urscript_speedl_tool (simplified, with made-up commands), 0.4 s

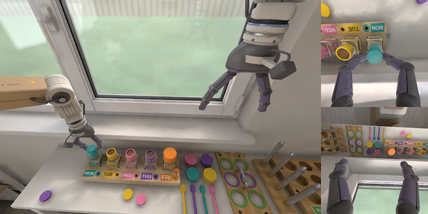R 181 199 260, 0 100 0, -100 0 5, 126, tips 0 -74 146, 0 74 147. L -309 501 346, 0 100 0, -100 0 5, 32, tips 0 25 145, 0 -24 146. Base. Camera 645, 0 61 79, 100 0 0

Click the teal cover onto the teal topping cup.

right: speedl(in_tool([0.000, 0.000, 0.000, 0.00, 0.00, 0.00]), a=5)
right: rq_move(0)
right: set_thumb([0.000, 0.000, 0.000])
right: set_index([0.000, 0.000, 0.000])
left: speedl(in_tool([0.000, 0.000, 0.021, 0.00, 0.00, 0.00]), a=5)
left: rq_move(220)
left: set_thumb([0.000, 0.000, 0.000])
left: set_index([0.000, 0.000, 0.000])
set_base([0.000, 0.000, 0.000])
